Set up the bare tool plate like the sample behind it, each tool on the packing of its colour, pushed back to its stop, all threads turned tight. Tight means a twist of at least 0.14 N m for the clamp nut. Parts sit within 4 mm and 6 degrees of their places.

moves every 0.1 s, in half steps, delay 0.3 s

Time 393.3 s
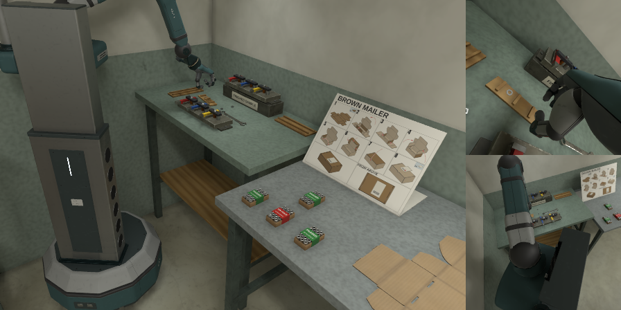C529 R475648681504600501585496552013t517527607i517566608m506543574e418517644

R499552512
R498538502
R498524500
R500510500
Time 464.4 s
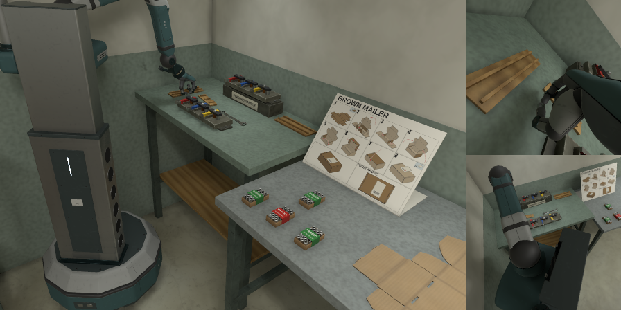C529 R452663693504600500575497566002t518534606i519558608m506544563e414526656

R500474498
R502456496
R505446486500502500500
R516448461500510500500
R530462432500518502500
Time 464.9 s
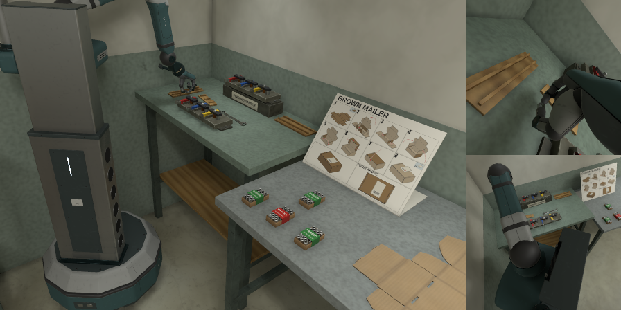C529 R452660692504600500575497566002t518534606i519558608m506544563e413524656

R537480414500522502500
R540494406500524502500
R542498404500524500500
R544500405500524500500
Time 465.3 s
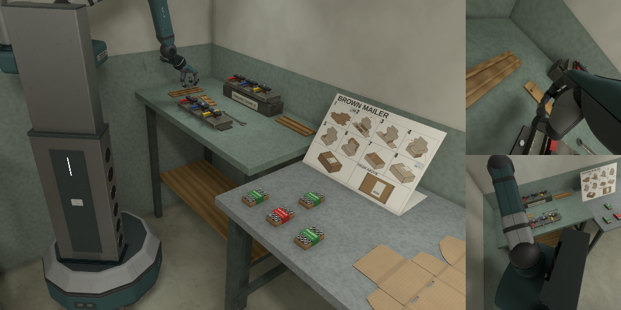C529 R456650682503600500580497559002t518534606i519558608m506544563e413514649

R542500402500526502500
R540500404500526502500
R538500412500522500500
R533500424500520500500
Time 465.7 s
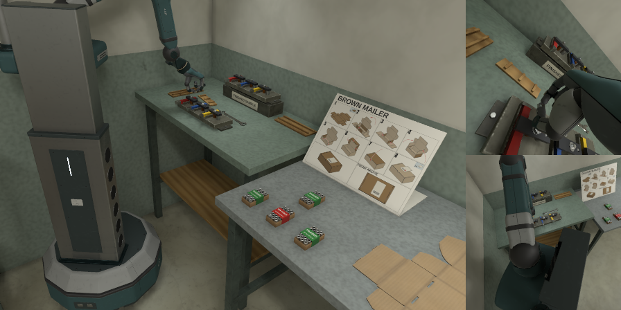C529 R465650663502600500590498544002t518534606i519558608m506544563e418512638

R526500438500516500500
R521500449500512500500
R514500463500508500500
R510500475500506500500
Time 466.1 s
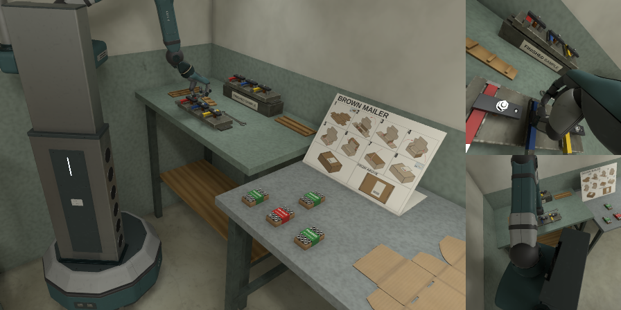C529 R472649646501600501596498529002t518534606i519558608m506544563e422512628

R505500486
R502500494
hold
hold
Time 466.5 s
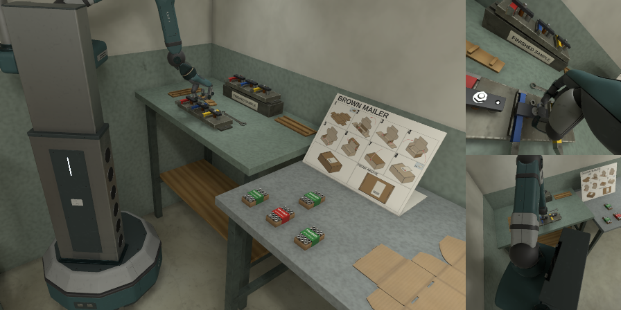C529 R475650639501600501597498523002t518534606i519558608m506544563e424512623

R500506498500500502500
R500514498500500504500
R500516500
R500512500500500502500
hold
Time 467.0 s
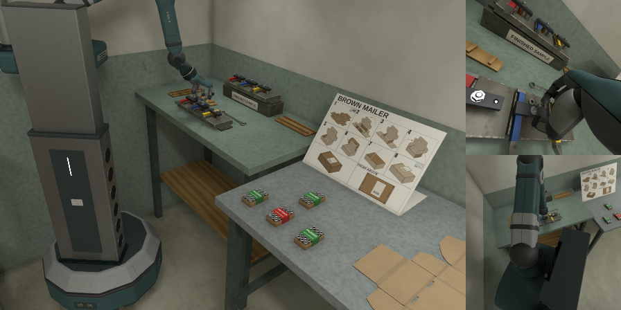C529 R475650639501600501597499523002t518534606i519558608m506544563e424513622

R500502500t500504499i500494497m500501499
hold
hold
R500500500
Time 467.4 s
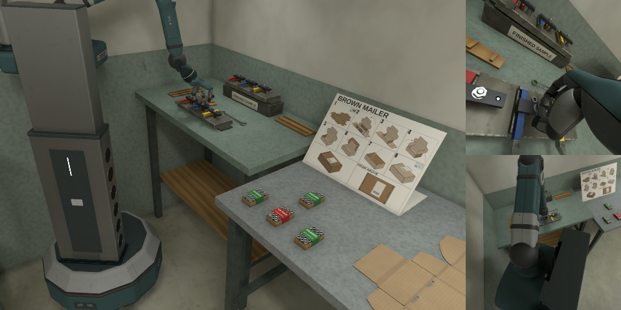C529 R475652639499600500597500523002t518534606i519557608m506544563e425515623

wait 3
R500502500t500502499i501497498
Rt500501500i500499500
R500504500t500498500i500502500
Rt500496500i499504500
Rt500495501i499505500
Rt500496500
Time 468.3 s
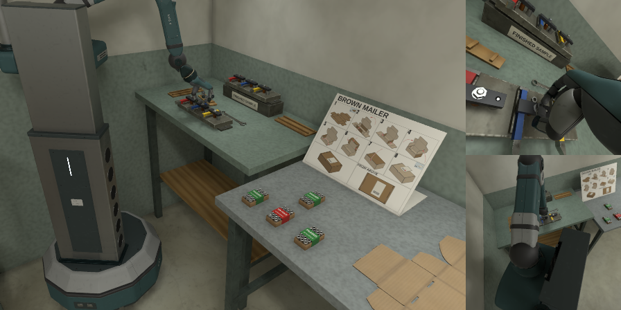C529 R475652639499600500597501523002t518534606i518557608m506545562e425514623

Rt499500500i500503500m500499505
Rt500501500m500499506
R500500498500500498500m500500506
R498500498500500496500t500501500m500500506
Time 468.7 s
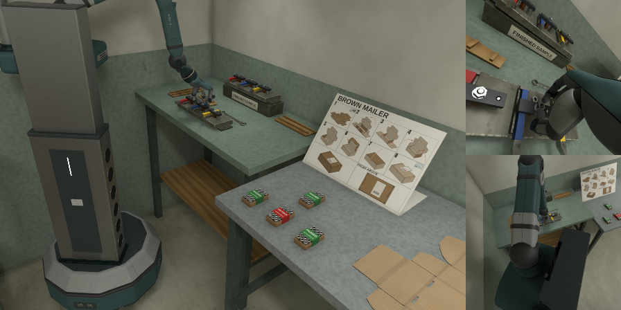C529 R475653639499600500597501523010t518529607i518562608m506545562e425515623

R496502494500500494500m500500505
R501504488m500499505
R509506487498500498500
R516504493
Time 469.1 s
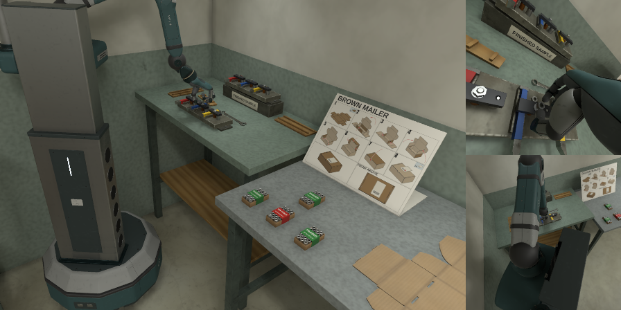C529 R474653638501600501597499523009t518530607i518564608m506544569e425515623

R516502503
R505500516502500500500
R498500526504500500500
R496500532504500500500
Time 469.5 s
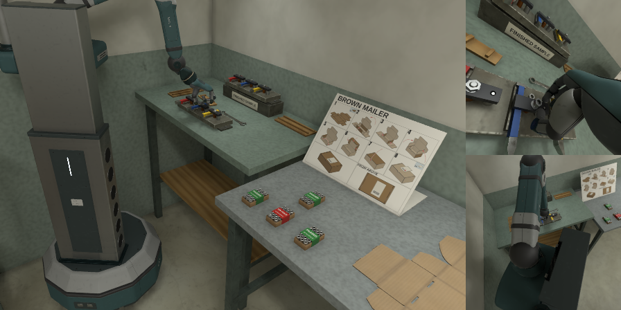C529 R476654636503600500597497523008t517530606i518564608m506543574e426516621

R494500528504500500500t504501499
R479500511t504503498
R467500490
R477498477498500500500t500501500
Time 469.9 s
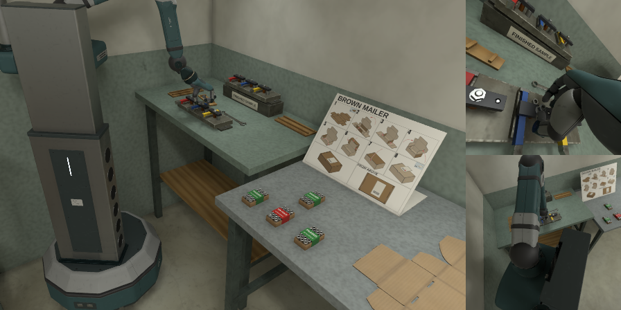C529 R476654640502600502597497523010t515528608i518564608m506543574e426517624

R496500474496500500500
R502502470494500500500i500498499
R508502472i500496498
R525500488i500495498
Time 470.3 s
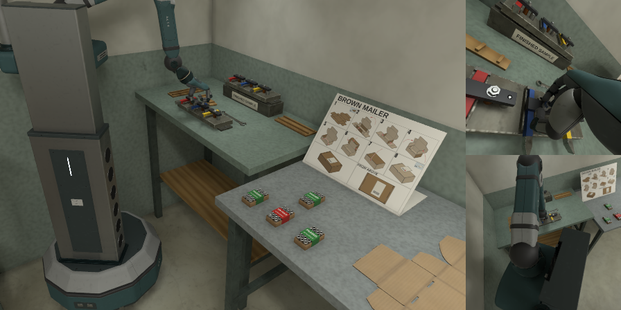C529 R471654640503600503597497523008t519531606i518566609m506543574e425516624

R536498508
R521500521502500500500i500499500
R502500526504500500500
R498500530506500500500i500501501
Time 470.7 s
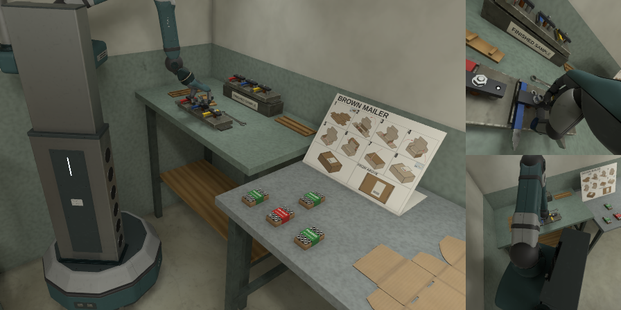C529 R474654636503600500597497523008t518531606i518564608m506543574e426516621

R494500528i500501500
R479500513502500500500
R466500492t501502498
R477498477498500500500t500500499
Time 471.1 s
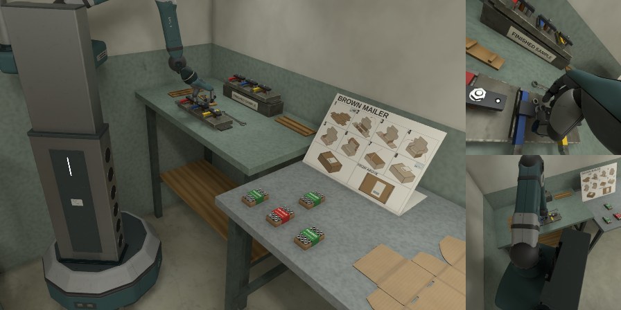C529 R476654640502600502597497523010t516529608i518563608m506543574e426517624

R496498472496500500500
R502502470494500500500t500500501
R508502472t500500501i500496499
R525500488i500495499
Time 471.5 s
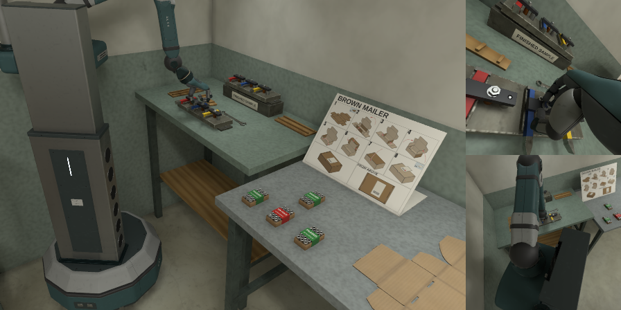C529 R471654640503600503597497523008t518531606i518566608m506543574e425516624

R536498508
R521500521502500500500i500499500
R502500526504500500500
R498500530506500500500i500501500
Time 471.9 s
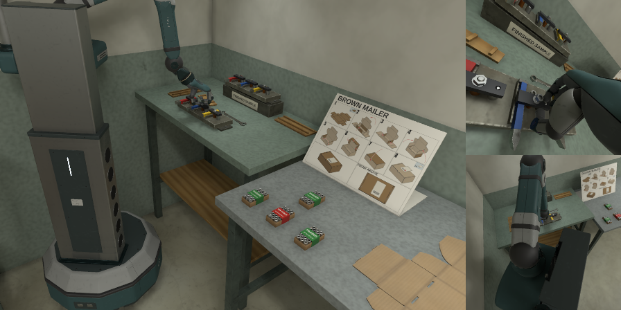C529 R474654636503600500597497523008t518531607i518564608m506543574e426516621

R494500528
R479500513502500500500t503503498
R466500492
R477498477498500500500t500501499
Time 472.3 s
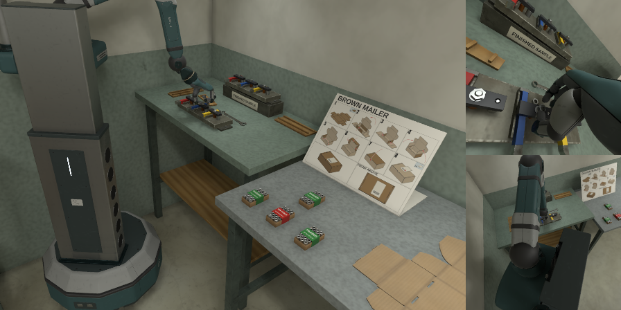C529 R476654640502600502597497523010t516528608i518563608m506543574e426517624

R500498472496500500500
R512502473494500500500
R512502475t500499500i500496499
R505500484
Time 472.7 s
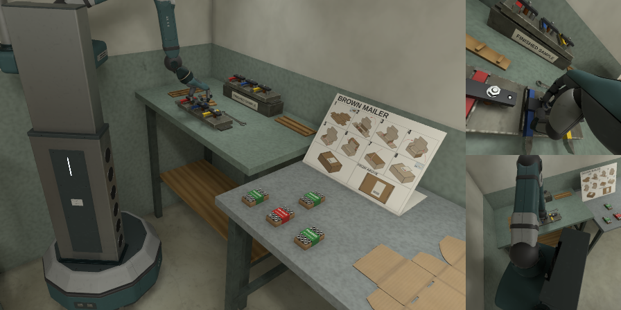C529 R471654640503600503597497523008t518531606i518565608m506543574e425516624

Ri500499500
hold
R502500500500500500500
R506500500
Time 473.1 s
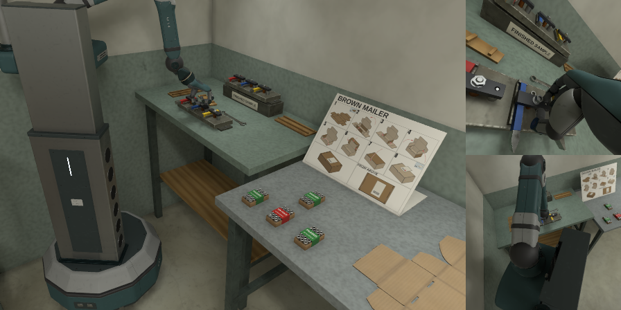C529 R473654636503600500597497523008t518531606i518563608m506543574e426516621

R520500503
R525500512
R513500521502500500500
R498500526504500500500
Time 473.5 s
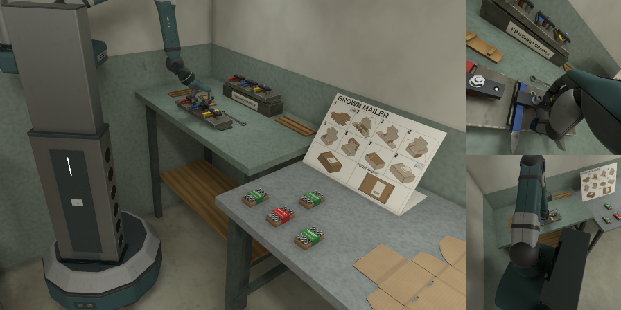C529 R474654636503600500597497523008t518530606i518563608m506543574e426516621

R496500532506500500500t501501500
R494500528t504501500
R481500511502500500500t503502499
R467500490t502502499
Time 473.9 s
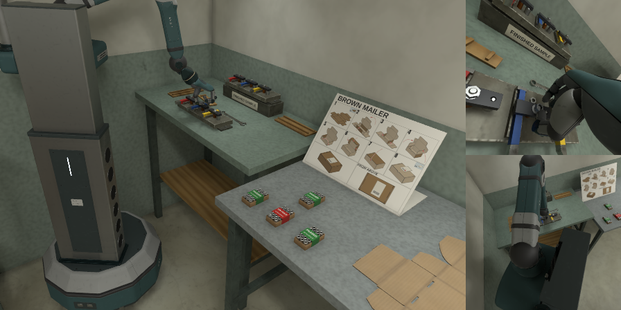C529 R476654639502600501597497523009t514529607i518563608m506543574e426517623

R477498477498500500500t500501500
R496498474496500500500
R502502470496500500500t499500500
R508502472496502500500
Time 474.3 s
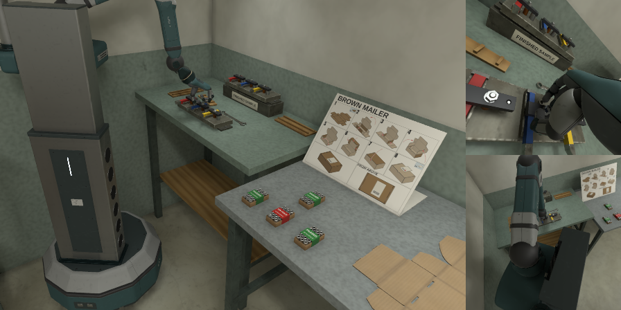C529 R472654642502600503597497523008t518530606i518563608m506543574e425516625

R525500488i500496498
R536498508500500500500
R521500521502500500500i500499500
R502500526504500500500
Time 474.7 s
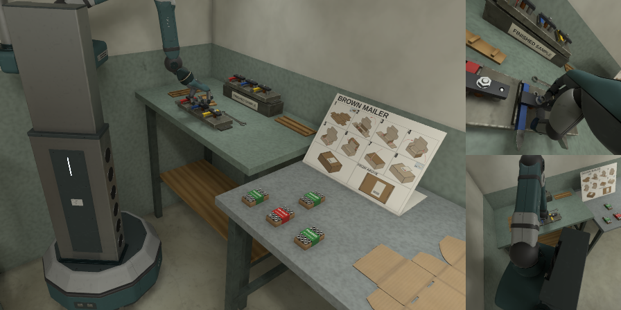C529 R473654636503600500597497523008t518531606i517565608m506543574e426516622

R498500530504500500500
R494500528504500500500t504502499
R479500513
R468500492t502502499
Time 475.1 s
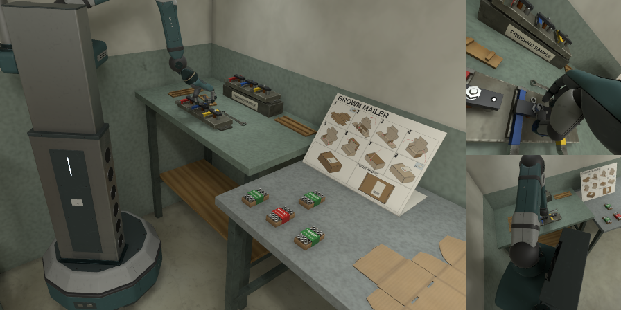C529 R476654639502600502597498523009t514529607i518563608m506543574e426517623

R479498477498500500500t500501500
R496498472496500500500t499500500
R502502470494500500500i500499499
R506502472
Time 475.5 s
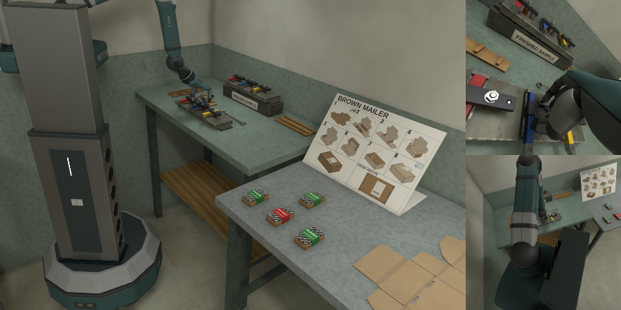C529 R472654642502600503597497523007t518531606i518563608m506543574e425516625

R525500488498500500500i501496498
R536498508
R521500521502500500500i500499500
R502502528504500500500
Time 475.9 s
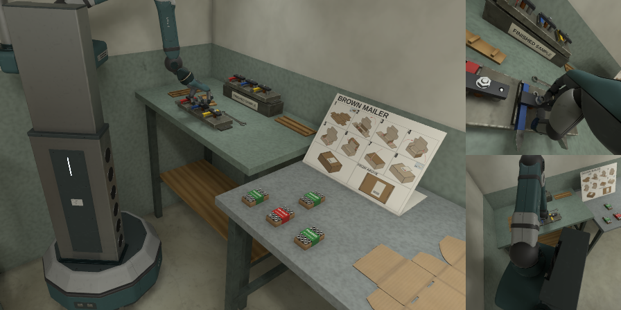C529 R473654636503600500597497523008t517531606i517565608m506543574e426516622

R498500530506500500500t502501500i500501501
R494498528
R479500513502500500500t505502498
R468502492
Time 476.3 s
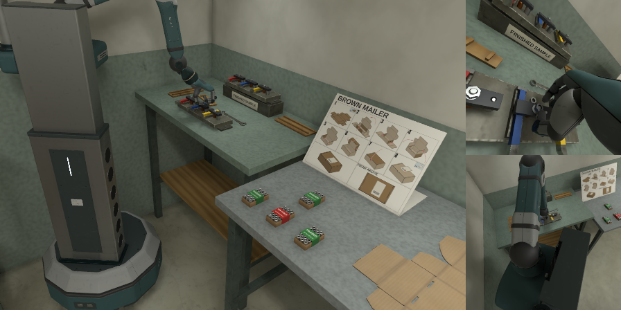C529 R476654639502600501597498523009t514529607i518563607m506543574e426517623

R477498477498500500500t500501500
R496498472496500500500
R502502470494500500500
R508502472t499500500i499496498
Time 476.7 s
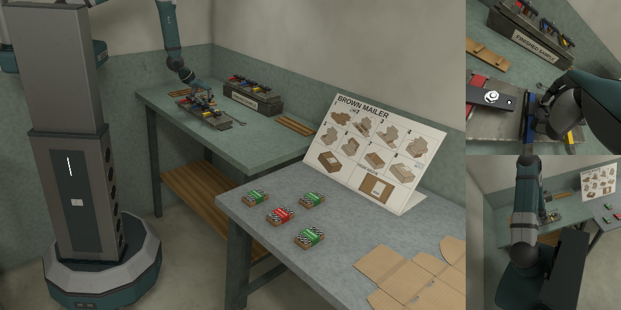C529 R472654642502600503597497523008t519530606i518564608m506543574e425516625

R525500488i500495498
R536498508
R521500521502500500500i500499500
R502500526504500500500i500501500
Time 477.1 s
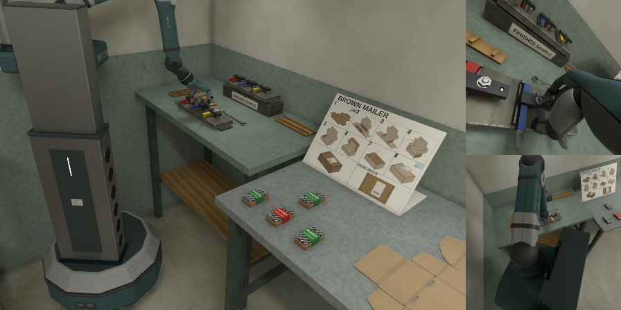C529 R473654636503600500597498523008t518531607i518565608m506543574e426516622

R498500530506500500500
R494500528t504502499
R479500513502500500500t505502498
R468500492t503502498
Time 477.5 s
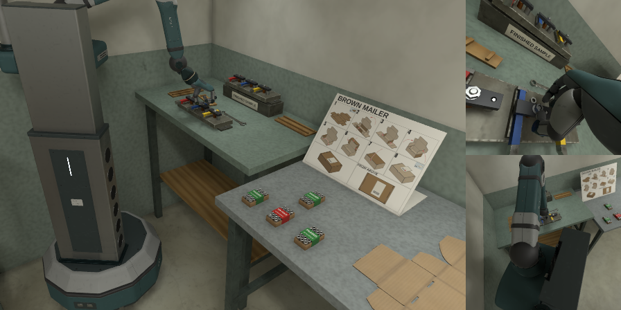C529 R476654639502600501597498523009t514529607i518563607m506543574e426517623

R479498477498500500500t501501499
R500498474496500500500t499500500
R512502473494500500500
R512502473i500497500
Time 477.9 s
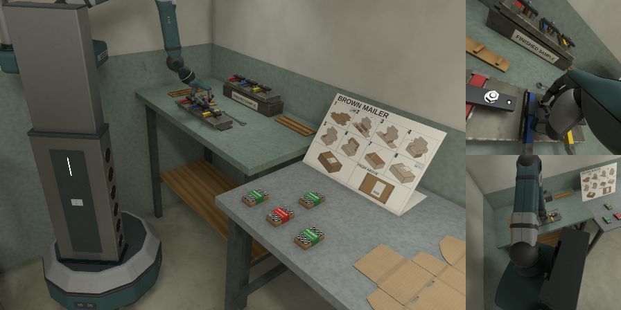C529 R472654642502600503597497523008t519531606i518564607m506543574e425516625

Ri500497500
R502498496i500499500
hold
hold
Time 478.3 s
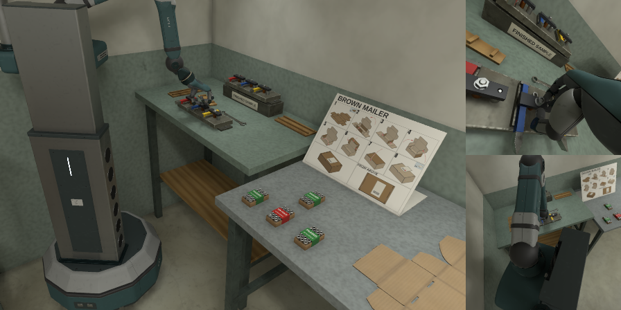C529 R473654636502600500597498523008t518531606i518564608m506543574e426516622

R514500503
R526500508
R517500517
R502500524504500500500
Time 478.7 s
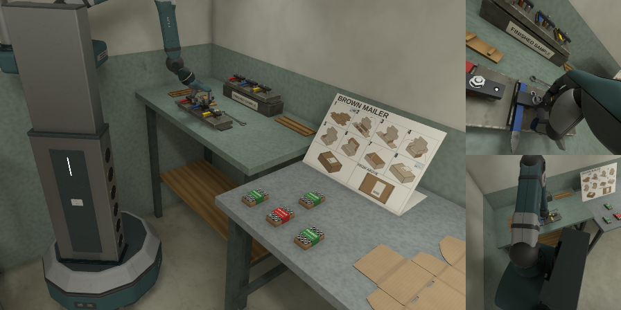C529 R474654636503600500597498523008t518531606i518563608m506543574e426516621

R496500530506500500500
R496500532t504500500
R485500519
R468500496t502502499
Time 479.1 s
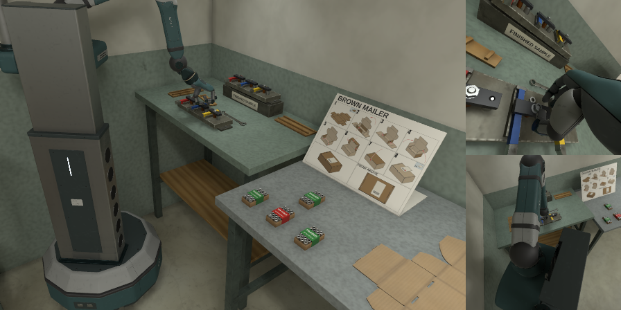C529 R477654638502600501597498523008t514530606i518563608m506543574e426517622

R473498478t500501500
R494498474496500498500
R502502472494500500500
R504502470
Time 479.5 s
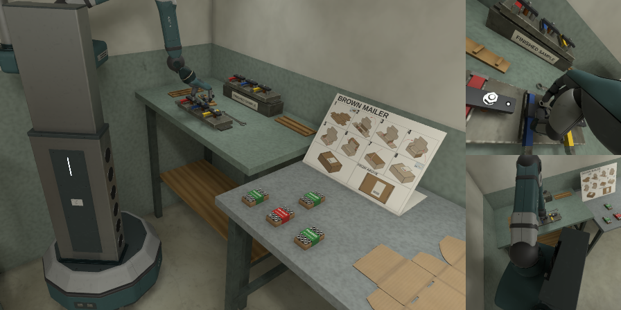C529 R473654642502600503597497523008t518530606i518563608m506543574e425516625

R519500481498500500500i500496499
R534498502i500496499
R527500518502500500500i500499500
R506500526504500500500
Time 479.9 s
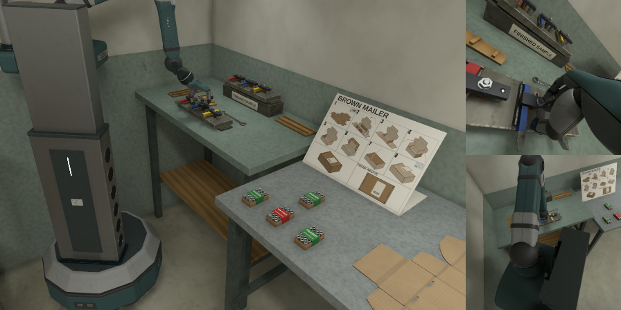C529 R472654636503600500597497523009t518531607i517566609m506543574e426516622

R498498530504500500500i500501500
R498498530504500500500
R485500517
R468502498t502503498
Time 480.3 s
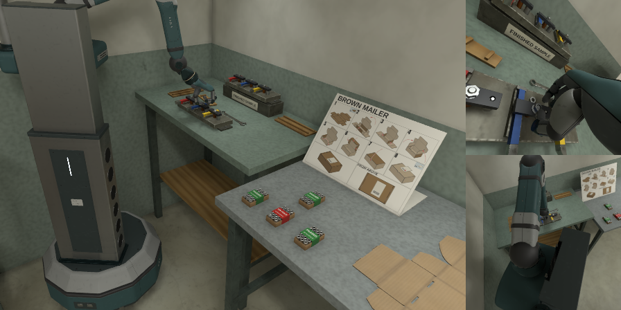C529 R476654639502600501597497523009t515529607i518563608m506543574e426517623

R473500480t500501499
R492498473496500498500
R502500470494500500500
R504500470
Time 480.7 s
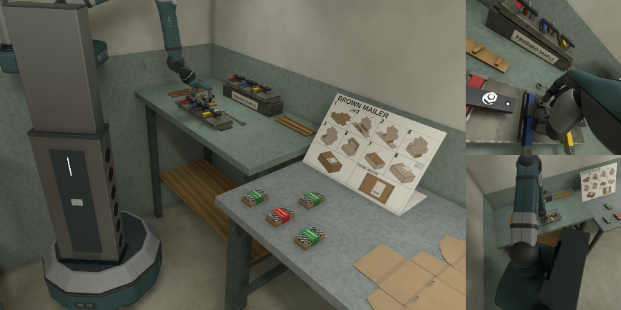C529 R473654642502600503597497523008t518531607i518563608m506543574e425516625

R519500483498500500500i500495498
R536500502
R527500518502500500500i500499499
R506500526504500500500
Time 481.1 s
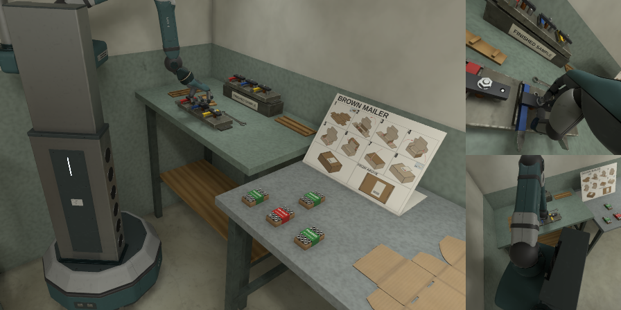C529 R472654636503600500597497523009t518531606i517566609m506543574e426516622

R498498530504500500500i500501500
R498498530504500500500
R487500517t504502499i500500501
R468502498
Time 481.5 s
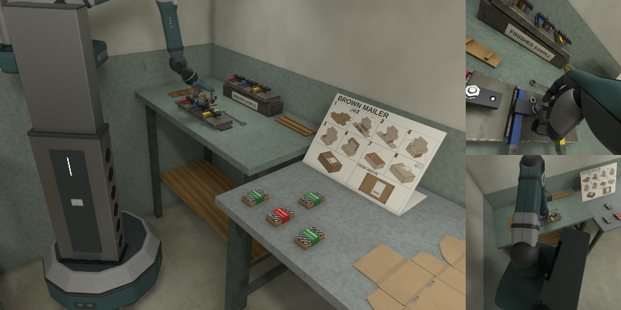C529 R476654639503600501597497523009t515529607i518563607m506543574e426517623

R473500480
R492498473496500500500t499500500
R502500470494500500500t499500500
R504500468i500497498
